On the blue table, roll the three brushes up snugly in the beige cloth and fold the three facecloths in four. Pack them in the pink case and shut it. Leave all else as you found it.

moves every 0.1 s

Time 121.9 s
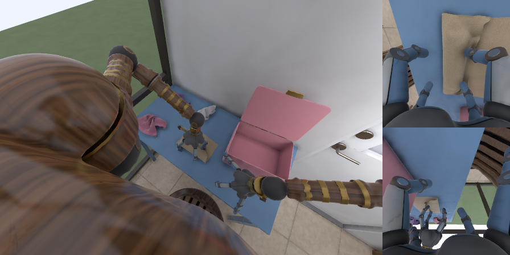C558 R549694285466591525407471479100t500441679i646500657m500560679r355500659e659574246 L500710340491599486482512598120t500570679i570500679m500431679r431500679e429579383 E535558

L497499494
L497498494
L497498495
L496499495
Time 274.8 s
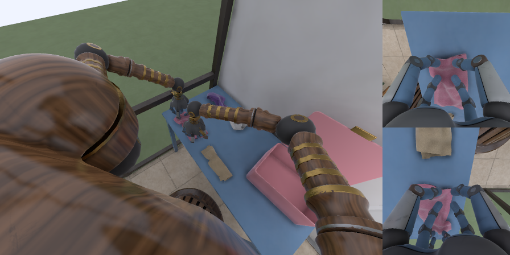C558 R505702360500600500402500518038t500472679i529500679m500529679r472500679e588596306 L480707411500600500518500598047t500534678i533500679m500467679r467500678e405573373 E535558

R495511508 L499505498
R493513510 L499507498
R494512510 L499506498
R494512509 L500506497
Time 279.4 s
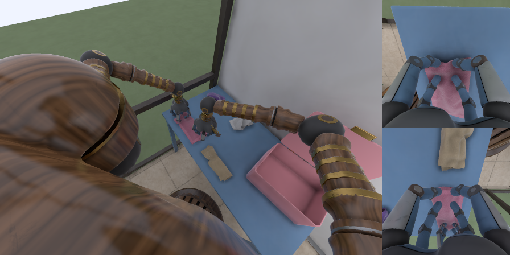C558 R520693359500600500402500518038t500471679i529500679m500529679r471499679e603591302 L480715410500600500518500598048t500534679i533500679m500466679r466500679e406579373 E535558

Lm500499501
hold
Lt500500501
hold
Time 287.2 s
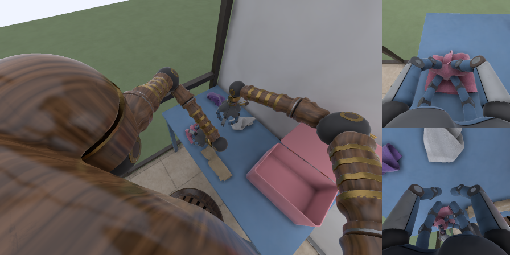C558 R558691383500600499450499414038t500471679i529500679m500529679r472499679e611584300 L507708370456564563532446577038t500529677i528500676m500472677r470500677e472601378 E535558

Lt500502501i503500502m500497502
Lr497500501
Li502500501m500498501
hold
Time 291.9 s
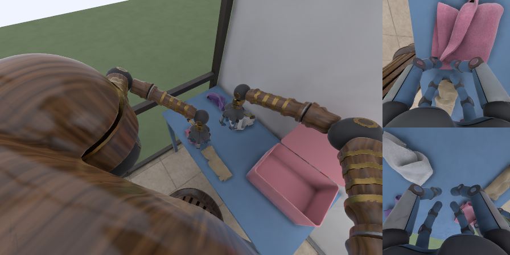C558 R564691377500600500403500475038t500471679i529500679m500529679r472499679e618584295 L513710353500600500511500599035t500527678i527500679m500472679r473500679e419598374 E535558

L499505499
L499512498
L500511498
L500506498
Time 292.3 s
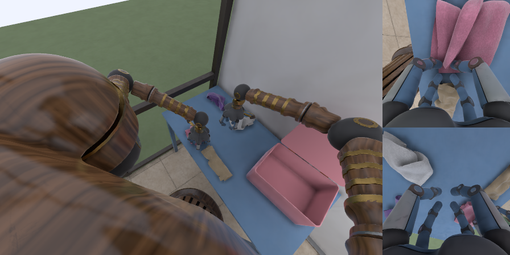C558 R564691377500600500403500475038t500471679i529500679m500529679r472499679e618584295 L512714353500600500511499599035t500527678i527500679m500472679r473500679e420600373 E535558

L499505498t500501501
L500506497
L500505497
Lt500503502
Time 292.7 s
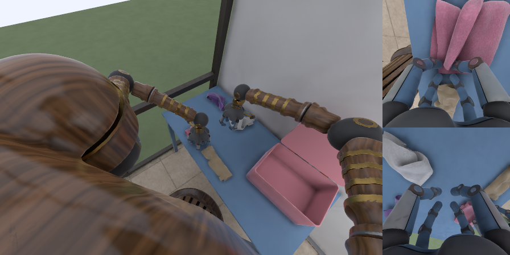C558 R564691378500600500403500475038t500471679i529500679m500529679r472499679e618584295 L513715353500600502511498599034t500526677i527500679m500472679r473500679e420600373 E535558

hold
Lt500504503
Lt500504502i497500500m500503500r502500500
Lt500503501i495500500m500505500r504500500
L499505498i495500500m500505500r505500500
Li494500500m500505500r505500500
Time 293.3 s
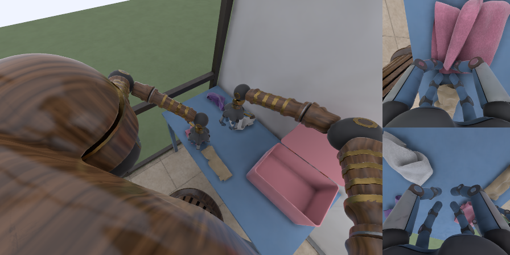C558 R564691378500600500403500475038t500471679i529500679m500529679r472499679e618584295 L513715353500600502511498599030t500526677i524500679m500476679r476500679e420600373 E535558

Lt500504502i494500500m500505500r505500500
Li494500500m500506500r505500500
Li494500500m500506500r505500500
L500504498i494500499m500506499r505500500
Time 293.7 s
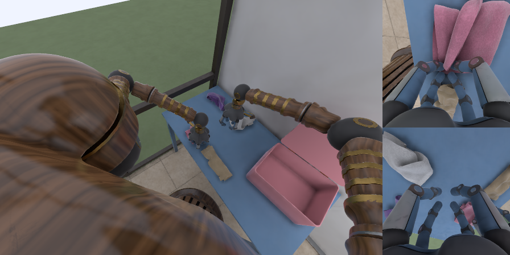C558 R564691378500600500403500475038t500471679i529500679m500529679r472499679e618584295 L512715353500600502511498599025t500526677i518500680m500481679r480500679e420600373 E535558

Li493500499m500506499r506500499
Lt500504502i494500499m500506499r506500499
Li494500500m500506500r506500500
Li499500499m501506499r505500500
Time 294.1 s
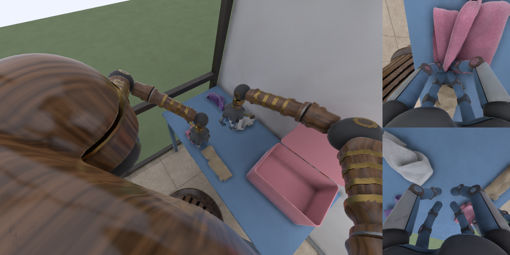C558 R564691378500600500403500475038t500471679i529500679m500529679r472499679e618584295 L513715353500600502511498599020t500526677i514500680m499486680r486500679e420600373 E535558

Lm501508499r506500500
Lm501503498r507500500
Lr508499500
Lm501504498r508499499
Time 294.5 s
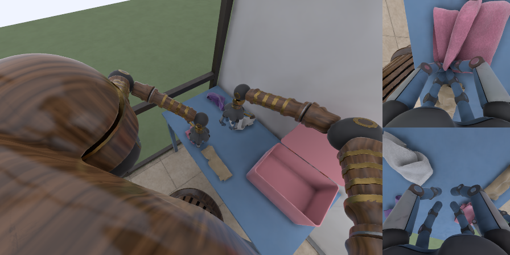C558 R564691378500600500403500475038t500471679i529500679m500529679r472499679e618584295 L513715353500600501511499599019t500527677i514501679m499488680r492501681e420600373 E535558

Lt500501501i494499497m501510496r507499495
Lt500498500i489499495m500515493r510499492
Lt500496499i487499493m500517491r512499490
hold
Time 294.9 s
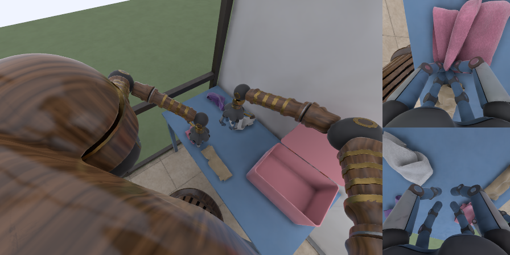C558 R564691378500600500403500475038t500471679i529500679m500529679r472499679e618584295 L513715353500600501511499599015t500525676i513502679m500490680r494503679e420600373 E535558

Lr510496494
L499503498
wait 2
L499503499
hold
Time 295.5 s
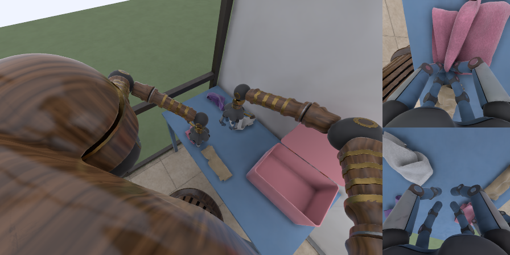C558 R564691378500600500403500475038t500471679i529500679m500529679r472499679e618584295 L513715354500600501511499599012t500522675i511502678m501491680r496505678e420600373 E535558

hold
L500502499
hold
hold
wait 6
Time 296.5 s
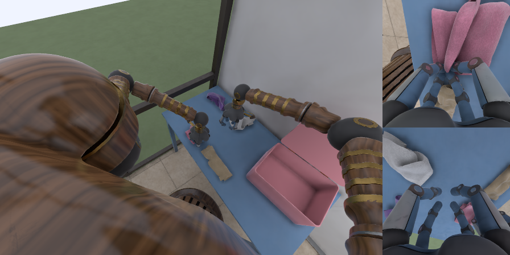C558 R564691378500600500403500475038t500471679i529500679m500529679r472499679e618584295 L513715354500600501511499599011t500522675i510502678m501491680r496505678e420600373 E535558

L498496500499499500500
L498490502499498500500
L498486503499497500500i490498495
L498484503500497500500r511494495
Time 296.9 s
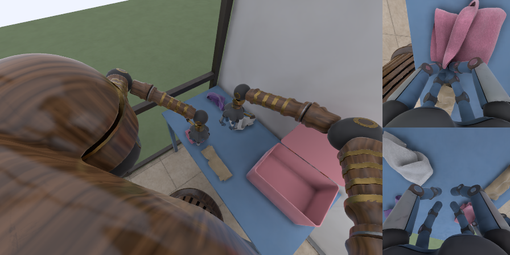C558 R564691377500600500403500475038t500471679i529500679m500529679r472499679e618584295 L512712355500600500508500600011t500522676i511502678m501491680r496506678e418598373 E535558

L498483503500497500500t500499500
L498483502500497500500i489498494m500515492
L498484502500497501500r512495495
L499485503500497501500t500504503i498498500m500505500r501495502
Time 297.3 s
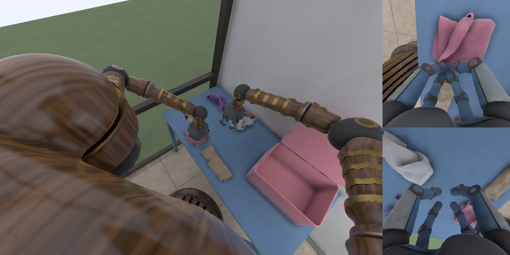C558 R564691377500600500403500475038t500471679i529500679m500529679r472499679e619584295 L511705357500600500503500600012t500522676i511502678m500491680r496506679e416595373 E535558

L500490502t500501503i496498501m500508500r502494501
Lt500499502i495498500
Lt500496500i494499498m500507497r502495498
Lt500495500i494499498m500505495r500496497
